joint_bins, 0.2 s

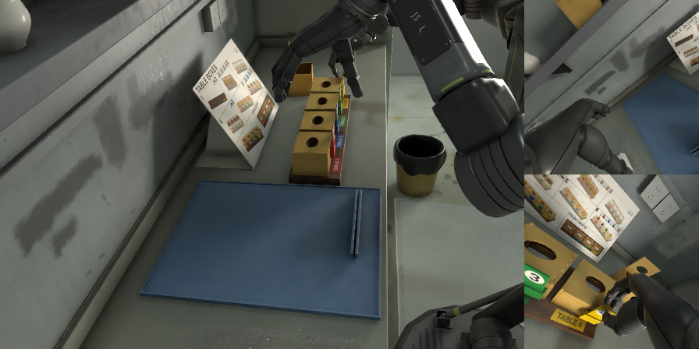R joints 70 82 -84 75 87 -34 -1, 482 -618 124, 8 -9 -99, 99 -10 9, 13, tips 14 33 124, 24 60 125, 6 61 125, -10 41 62, -21 39 58. L joints 109 58 -62 104 84 -104 43, 432 290 473, 0 0 -100, -100 0 0, 96, tips 15 12 123, 21 -106 124, 4 -106 125, -13 -107 122, -28 -104 102. Torso joints 355. Base. Camera 332 990 793, 24 -80 -56, -97 -23 -9

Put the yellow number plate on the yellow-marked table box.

128 128 128 128 128 128 128 34 128 128 128 127 128 128 128 128 128 128 128 129 128 128 128 128 128 128 128 128 128 128 255 128 128 128 128 128 128 128 128 128 128 128 128 128 128 128 128 128 128 128
